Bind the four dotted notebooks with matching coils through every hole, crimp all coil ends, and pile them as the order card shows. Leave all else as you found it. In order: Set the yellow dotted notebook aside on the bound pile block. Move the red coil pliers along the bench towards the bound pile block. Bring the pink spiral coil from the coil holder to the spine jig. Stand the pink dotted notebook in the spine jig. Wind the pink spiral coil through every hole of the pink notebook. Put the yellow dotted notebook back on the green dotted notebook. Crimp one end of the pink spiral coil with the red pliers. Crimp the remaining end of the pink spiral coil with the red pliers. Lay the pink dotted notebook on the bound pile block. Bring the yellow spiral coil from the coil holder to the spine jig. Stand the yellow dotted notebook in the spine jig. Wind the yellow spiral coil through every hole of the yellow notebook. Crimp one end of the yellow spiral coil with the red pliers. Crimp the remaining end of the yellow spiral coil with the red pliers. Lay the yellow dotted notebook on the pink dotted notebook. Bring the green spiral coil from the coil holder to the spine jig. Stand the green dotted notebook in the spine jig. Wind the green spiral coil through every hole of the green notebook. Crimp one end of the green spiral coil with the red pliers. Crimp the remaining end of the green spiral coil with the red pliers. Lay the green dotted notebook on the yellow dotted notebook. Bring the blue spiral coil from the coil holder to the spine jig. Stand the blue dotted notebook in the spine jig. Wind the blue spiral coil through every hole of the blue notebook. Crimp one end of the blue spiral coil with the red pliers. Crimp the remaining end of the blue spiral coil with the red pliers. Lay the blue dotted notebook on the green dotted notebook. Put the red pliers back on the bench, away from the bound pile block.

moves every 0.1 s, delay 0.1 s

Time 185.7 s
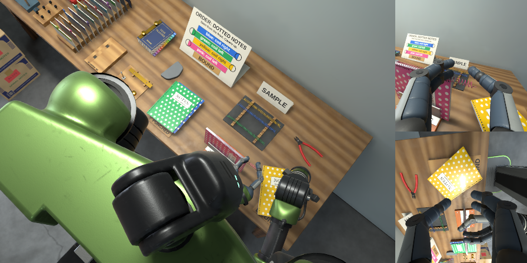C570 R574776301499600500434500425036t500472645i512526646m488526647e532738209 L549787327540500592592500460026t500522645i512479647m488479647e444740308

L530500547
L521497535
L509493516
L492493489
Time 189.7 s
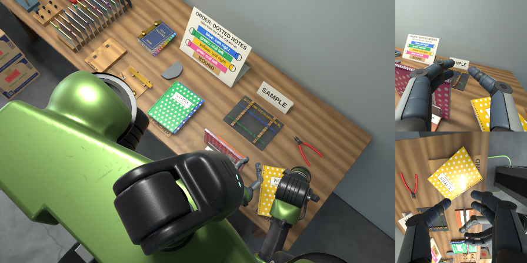C570 R574776301499600500434500425036t500472645i512526646m488526647e532738209 L546786324540500592592500460026t500522645i512479647m488479647e442739311

hold
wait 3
L499500500
L500504501
L503507505
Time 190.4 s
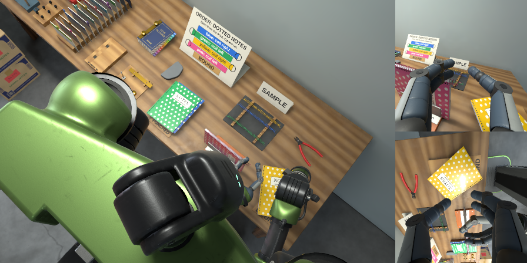C570 R574776301499600500434500425036t500472645i512526646m488526647e532738209 L546786324540500592592500460026t500522645i512479647m488479647e442739311

L512506519
L522503534
L529501545
L530500547
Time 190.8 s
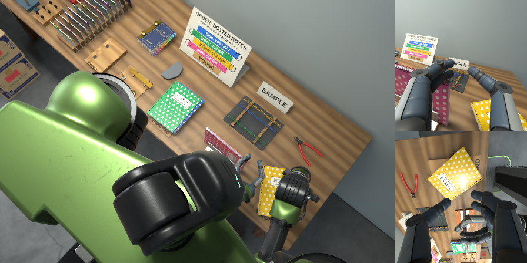C570 R574776301499600500434500425036t500472645i512526646m488526647e532738209 L551787331540500592592500460026t500522645i512479647m488479647e444740307

L521497535
L509493516
L492493489
L478494466
